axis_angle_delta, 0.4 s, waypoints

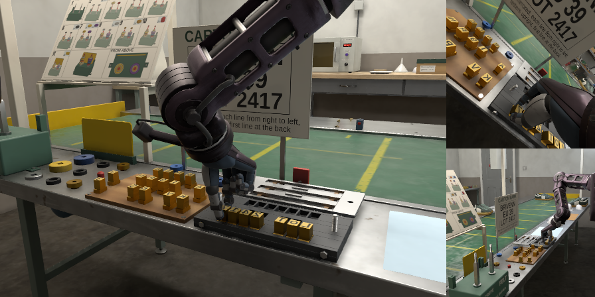R 380 -127 24, 0 -3 -100, 100 -2 0, 5, tips 13 26 105, 13 51 106, 6 37 56, -9 35 49, -18 34 44. Base. Camera -54 -371 242, 84 48 -24, 49 -87 -1

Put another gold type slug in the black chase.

position: 0.0 0.0 0.7; gripper: 2.1; thumb: 0.0 -1.1 -0.1; index: -0.1 1.1 -0.1; middle: 0.0 0.0 0.3; ring: 0.0 0.0 0.3; little: 0.0 -0.1 0.1
